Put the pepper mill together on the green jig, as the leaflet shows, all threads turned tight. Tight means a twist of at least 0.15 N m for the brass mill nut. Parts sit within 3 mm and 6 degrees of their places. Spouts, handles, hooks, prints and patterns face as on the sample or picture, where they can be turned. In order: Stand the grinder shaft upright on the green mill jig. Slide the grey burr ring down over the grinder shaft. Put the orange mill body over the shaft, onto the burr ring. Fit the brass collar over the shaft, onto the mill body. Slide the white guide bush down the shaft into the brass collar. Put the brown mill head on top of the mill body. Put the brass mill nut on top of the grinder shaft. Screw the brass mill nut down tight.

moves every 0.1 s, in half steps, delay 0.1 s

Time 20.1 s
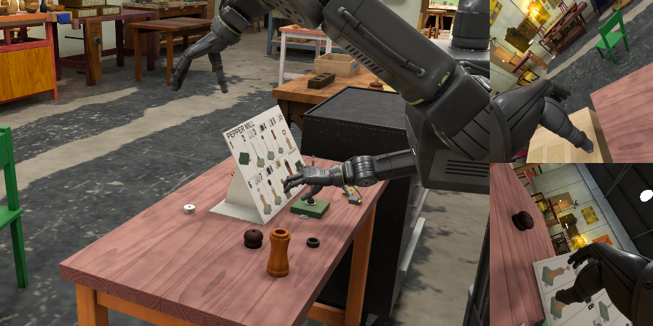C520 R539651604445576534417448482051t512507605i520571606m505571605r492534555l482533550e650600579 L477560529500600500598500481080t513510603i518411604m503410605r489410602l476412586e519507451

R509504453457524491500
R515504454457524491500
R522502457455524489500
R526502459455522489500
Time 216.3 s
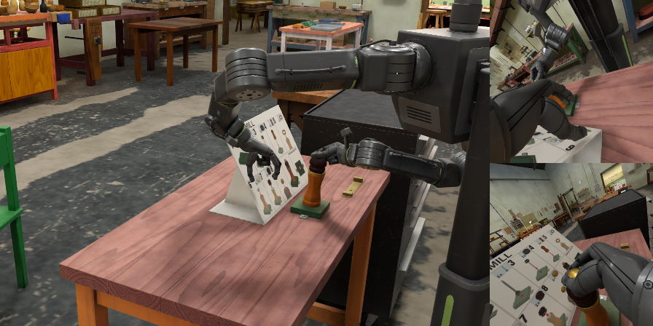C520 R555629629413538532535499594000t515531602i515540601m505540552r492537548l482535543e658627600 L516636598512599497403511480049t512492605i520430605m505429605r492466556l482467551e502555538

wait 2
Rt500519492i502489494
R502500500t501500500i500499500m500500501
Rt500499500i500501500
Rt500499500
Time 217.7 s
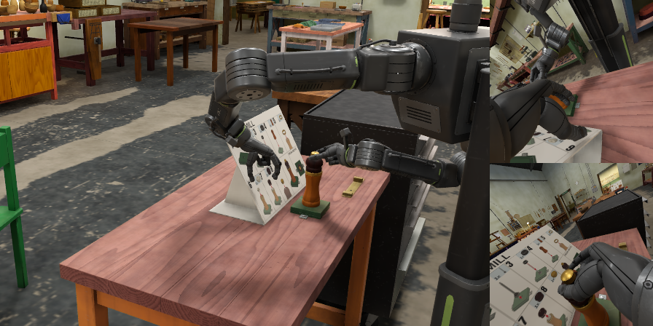C520 R555630629414538534537500593022t513515604i512562605m505537560r492533552l482533547e657627599 L516636598512599497403511480049t512492605i520430605m505429605r492466556l482467551e502555538

Rr500500502
Rl501499502
Rm500500501
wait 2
R502498500500496500500
R502500500500490500500
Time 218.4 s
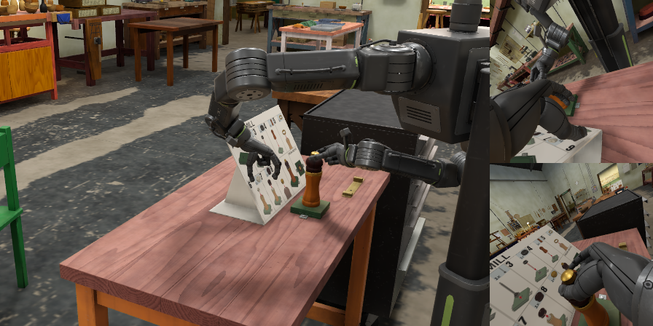C520 R555630629414538534537500593020t512516604i512562605m505537562r492533555l482532550e657627599 L516636598512599497403511480049t512492605i520430605m505429605r492466556l482467551e502555538

R502498502500480500500
R502498504500470500500
R502498504500460500500
R502500504500454500500
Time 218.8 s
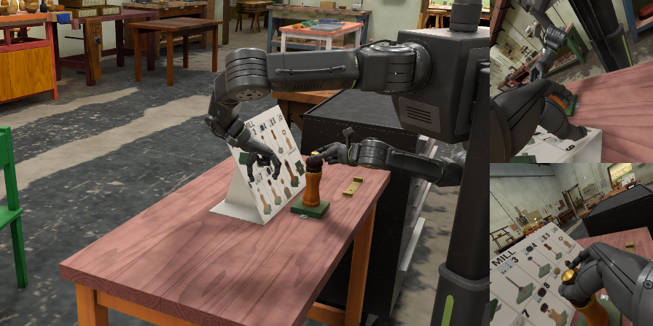C520 R554630629411538524526500597020t512516604i512562605m505537562r492533555l482532550e660627602 L516636598512599497403511480049t512492605i520430605m505429605r492466556l482467551e502555538

R502500504500452502500e545496578
R502498504500450502500
R502498504500450502500
R502498504500450500500
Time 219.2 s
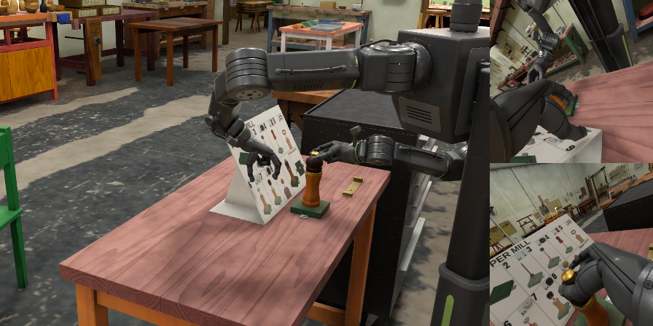C520 R554630629407538496496500600020t512516604i512562605m505537562r492533555l482532550e669626617 L516636598512599497403511480049t512492605i520430605m505429605r492466556l482467551e502555538

R500498504500450500500
R500498502500450500500e521468602
R500498502500450500500
R500498504500450500500
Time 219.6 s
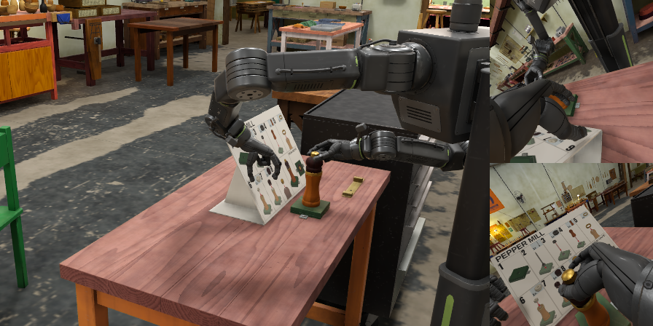C520 R554630629411538474472500596020t512516604i512562605m505537562r492533555l482532550e672624628 L516636598512599497403511480049t512492605i520430605m505429605r492466556l482467551e502555538

R500498504500454500500
R500498504500458500500
R500498504500466500500
R502498504500476500500
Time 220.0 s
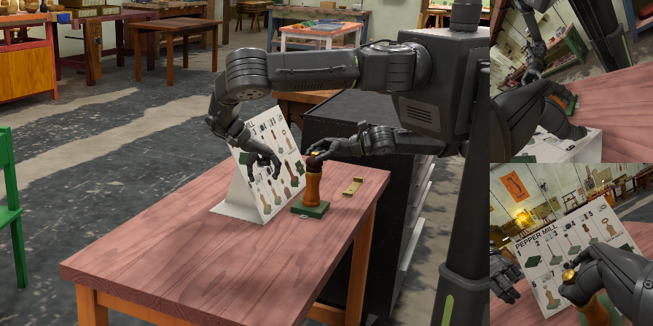C520 R553630628421538451447500585020t512516604i512562605m505537562r492533555l482532550e674615646 L516636598512599497403511480049t512492605i520430605m505429605r492466556l482467551e502555538

R502498502500486500500
R504500502
hold
Rt500502500i500498500
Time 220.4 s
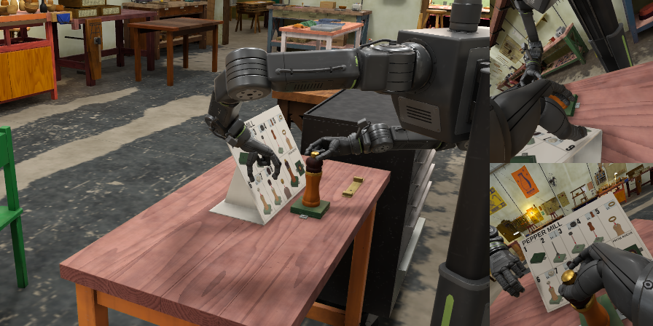C520 R553630629424538447442500582020t512516604i512562605m505537562r492533555l482532550e673613649 L516636598512599497403511480049t512492605i520430605m505429605r492466556l482467551e502555538

R502498500t500504500i500495500
hold
Rt500504500i500495500
Rt500503500i500495500
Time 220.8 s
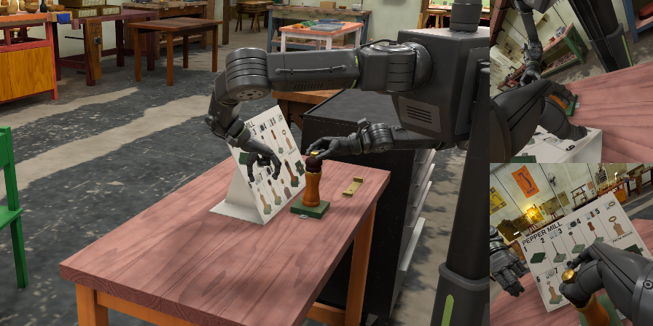C520 R553630629424538446442500582015t513520604i513558605m505537562r492533555l482532550e673613649 L516636598512599497403511480049t512492605i520430605m505429605r492466556l482467551e502555538

Rt500503500i500495500
Rt500503500i500495500
Rt500504500i500495500
Rt500506499i501493498
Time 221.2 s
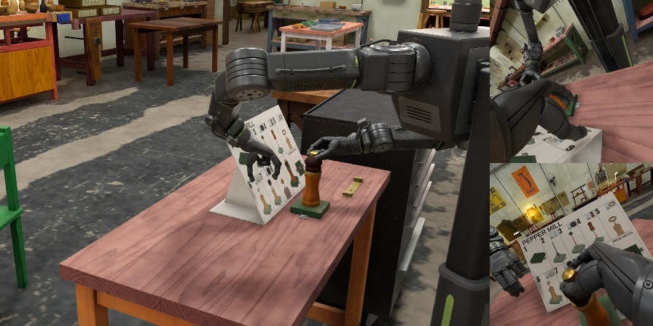C520 R553630629424538446442500582010t513522604i513553606m505537562r492533555l482532550e673613649 L516636598512599497403511480049t512492605i520430605m505429605r492466556l482467551e502555538

Rt502519494i504481492m500500498r500500498l500500498
Rt503529488i505473486m500500497
Rt504530487i505473486r500500497l501500498
Rt503528487i503475486m500500497l501500498
Rt503528487m500500498r500500498
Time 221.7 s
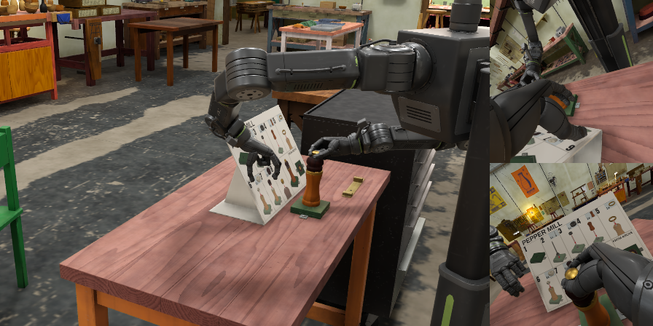C520 R553630629424538446442500582001t514528603i515546603m505537558r492533553l482532548e673613649 L516636598512599497403511480049t512492605i520430605m505429605r492466556l482467551e502555538

Rt503529486m500500498r500500498l500500498
Rt504531484i505476486m500500498r500500498l500500498
Rt504534481i505474483m500500498r500500498
Rt505535479i506473481m500500498r500500498l500500498
Ri506474482r500501498l500501498
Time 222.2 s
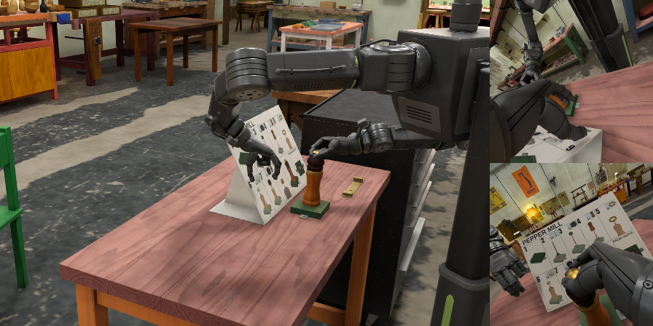C520 R553630629425538446442500581000t514529603i515543602m505538554r492534550l483533546e673613649 L516636598512599497403511480049t512492605i520430605m505429605r492466556l482467551e502555538

Rm500499499r500501498
Ri505476484
Rt504533480r500501498l500501499
hold
R504500498498508502500
R506500497498524502500e503530455
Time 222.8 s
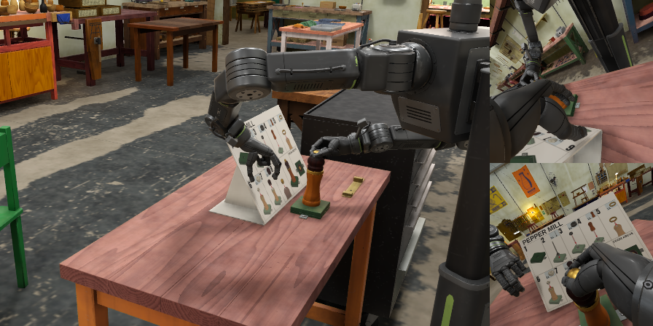C520 R553630629425538446442500581000t515530602i515541601m505539552r492537547l482534543e673613650 L516636598512599497403511480049t512492605i520430605m505429605r492466556l482467551e502555538

R506500495498538500500
R508500495498548500500
R508500497498552500500i505478485l500501500
R508500497498554500500
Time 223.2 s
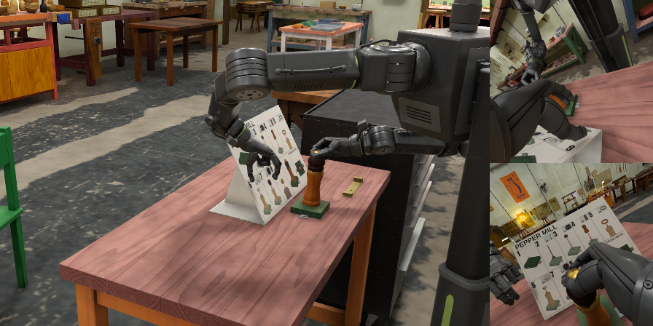C520 R553630629418538458454499589000t514529602i515540601m505539552r492537548l482534543e673618641 L516636598512599497403511480049t512492605i520430605m505429605r492466556l482467551e502555538

R508500497498556502500i504480486r500499499
R508500495498556502500e476534386
R508500495498546502500e476524408
hold
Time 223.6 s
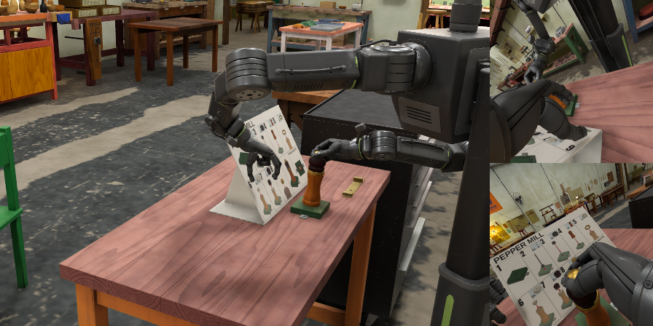C520 R554630629409538483481499598000t515529602i515539601m505539552r492537548l482535543e672625624 L516636598512599497403511480049t512492605i520430605m505429605r492466556l482467551e502555538

R506500499498516500500
hold
hold
hold
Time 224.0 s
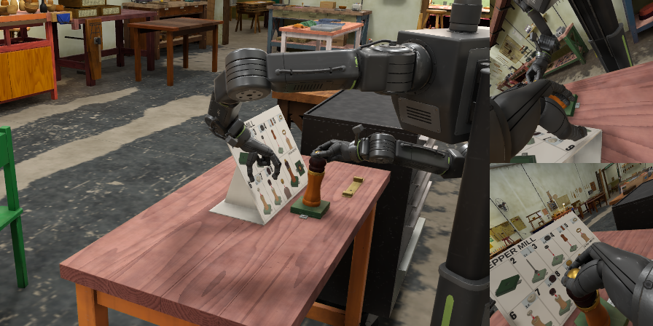C520 R554630629408538494493500600000t515530602i515539601m505540552r492537547l482535543e670627617 L516636598512599497403511480049t512492605i520430605m505429605r492466556l482467551e502555538

R504500498500518502500
R504500496500534502500
R503500494500546502500
R505500491498550502500t504534479i504481487e451502417
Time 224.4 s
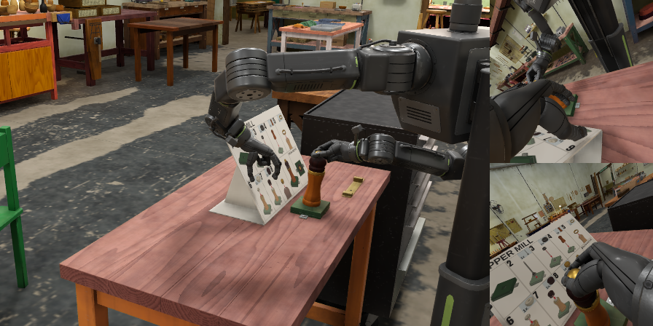C520 R554629630407538501500499600000t515530602i515539601m505539552r491537547l482535543e668627613 L516636598512599497403511480049t512492605i520430605m505429605r492466556l482467551e502555538

R505500491498552502500e444498432
R503500492498552502500e439496456
R503500494498540502500e451496475
hold
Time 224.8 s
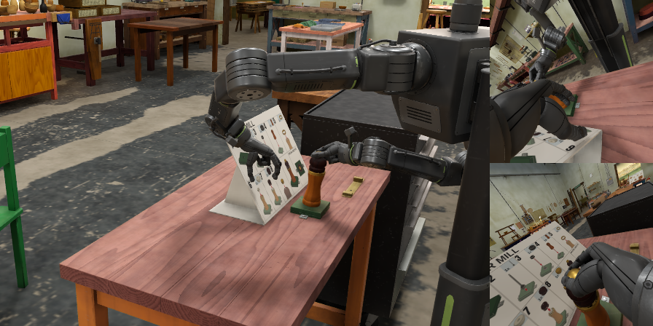C520 R555630629412538528529499596000t515530602i515539601m505539552r491537548l482535543e659627602 L516636598512599497403511480049t512492605i520430605m505429605r492466556l482467551e502555538

hold
hold
hold
hold
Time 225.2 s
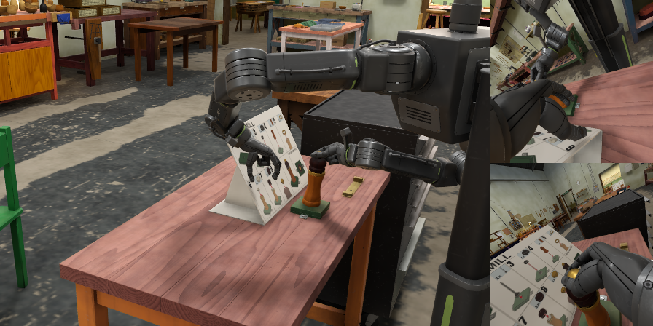C520 R555630629413538533536500593000t515530602i515540601m505539552r492537548l482535543e657627601 L516636598512599497403511480049t512492605i520430605m505429605r492466556l482467551e502555538

Rt501519492i502490495m500499501
Rt500501500i500499500m500500501r500500499
Rt500499500i500501500r500500499
Rt500499500r500500501
Rt500499499i500500499r500500501
Rt500499500i500502500
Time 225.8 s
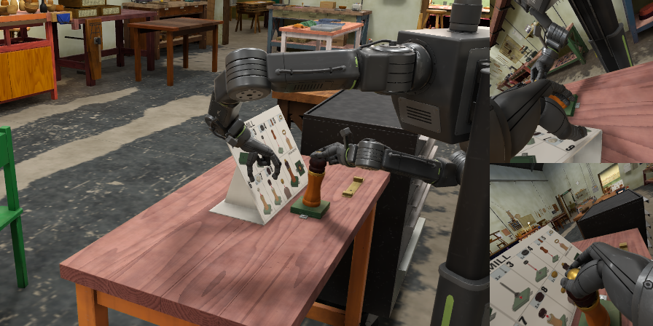C520 R555630629414538534536500593002t515527602i515542602m505540552r492537548l482535543e657627601 L516636598512599497403511480049t512492605i520430605m505429605r492466556l482467551e502555538

Rt499491501i499514502m500498503r500498502l500499503
Rt498489502i498519503m500497507r500499503
Rt498490502i498518503m500496507r500498505l501498505
Rt499496501i499508501m500499505r500500503l500500503
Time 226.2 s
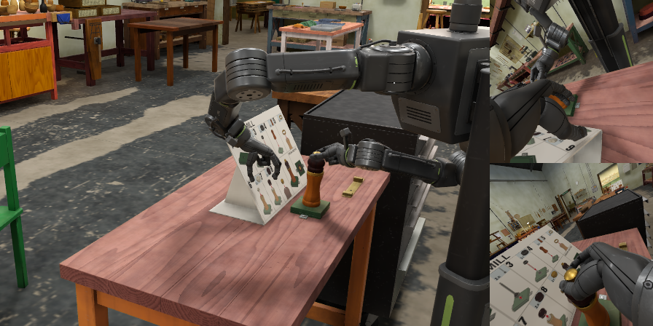C520 R555630629414538534536500593013t514520603i514554604m505538555r492535550l482534545e657627601 L516636598512599497403511480049t512492605i520430605m505429605r492466556l482467551e502555538

Rm500500504l500500501
Rt500502500i500499500r500500502l500500501
hold
hold
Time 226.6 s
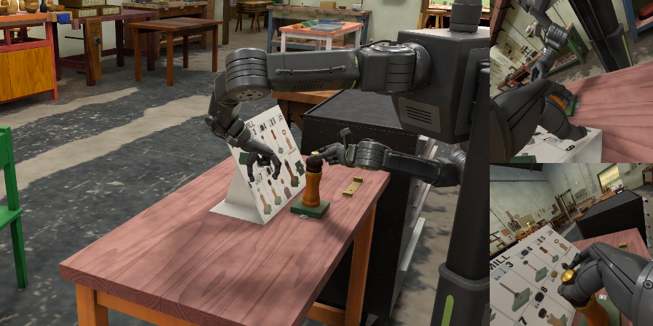C520 R555630629414537534537500593020t513517604i513562605m505536562r492535554l482534548e657627601 L516636598512599497403511480049t512492605i520430605m505429605r492466556l482467551e502555538

Rt500494500i500506500r500499501l500500501
R502498500t499488500i499511500e495500513
Ri500510500e496500517
Ri500506500
Rt500498500
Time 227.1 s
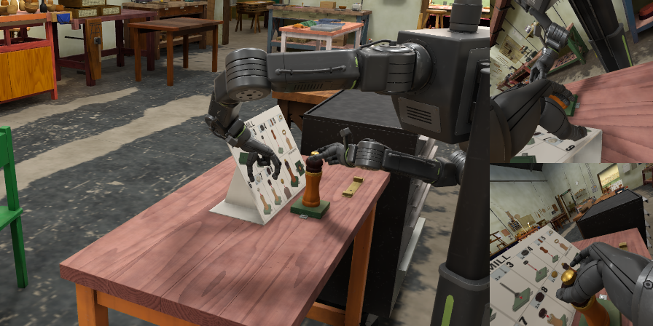C520 R555629629414537534537500593033t513508604i512571605m505536562r492534555l482534549e657627602 L516636598512599497403511480049t512492605i520430605m505429605r492466556l482467551e502555538

hold
R504494498
R506486497
R510468501
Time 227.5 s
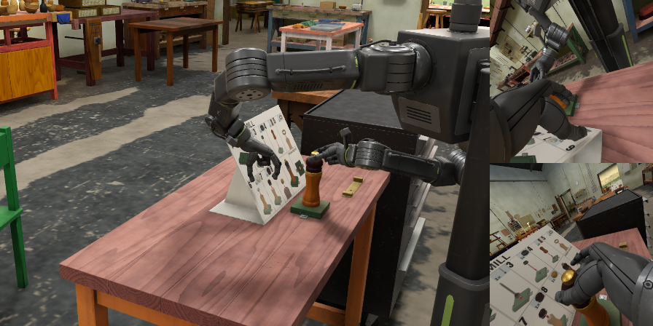C520 R555629629414537534537500593036t512506604i513573605m505536562r492534555l482534549e657627603 L516636598512599497403511480049t512492605i520430605m505429605r492466556l482467551e502555538

R519446504e505500487
R534434520e520500476
R555434542e540500459
R569442561e550500462
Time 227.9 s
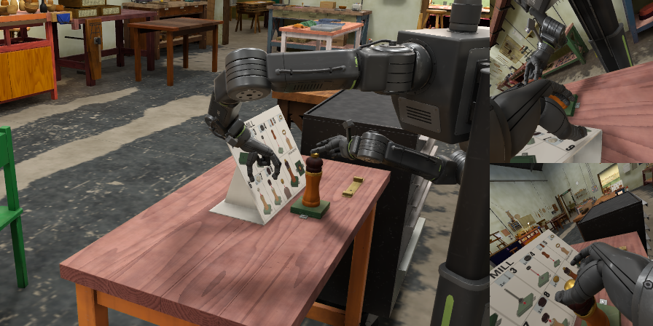C520 R557623630414538534536500593036t512506604i513573605m505536562r492534555l482534549e658627601 L516636598512599497403511480049t512492605i520430605m505429605r492466556l482467551e502555538

R574450566
R565460559
R547472543
R531482527
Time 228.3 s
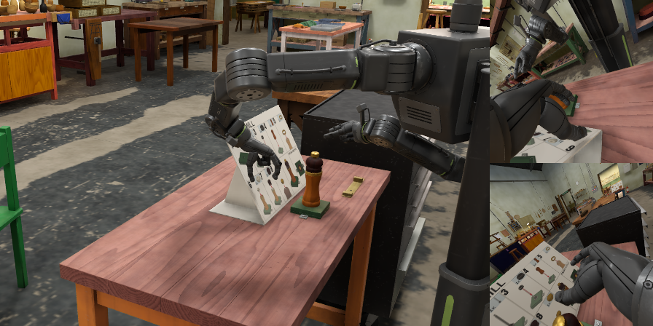C520 R567614640414538533536500593036t512506604i513573605m505536562r492534555l482534549e666627598 L516636598512599497403511480049t512492605i520430605m505429605r492466556l482467551e502555538

hold
hold
hold
hold
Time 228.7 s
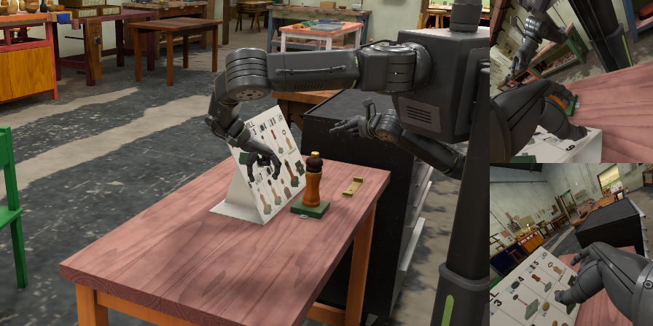C520 R571612643414538534536500593036t512506604i513573605m505536562r492534555l482534549e668627599 L516636598512599497403511480049t512492605i520430605m505429605r492466556l482467551e502555538

hold
hold
hold
R502498500
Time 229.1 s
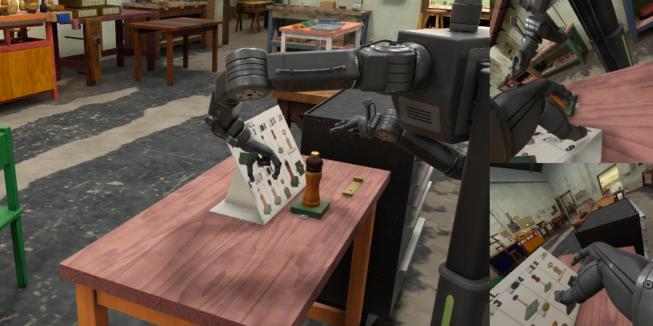C520 R571612643414538534536500593036t512506604i513573605m505536562r492534555l482534549e668627599 L516636598512599497403511480049t512492605i520430605m505429605r492466556l482467551e502555538

hold
hold
hold
hold
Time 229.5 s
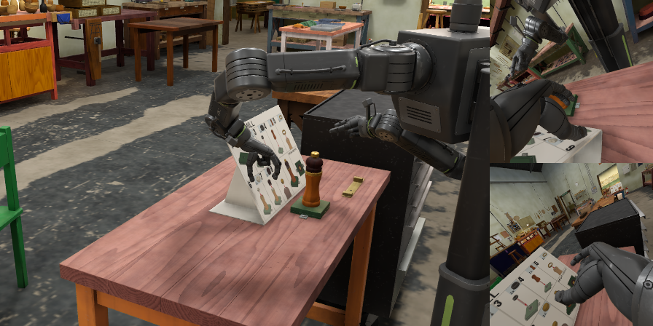C520 R571612643414538534536500593036t512506604i513573605m505536562r492534555l482534549e668627599 L516636598512599497403511480049t512492605i520430605m505429605r492466556l482467551e502555538

done
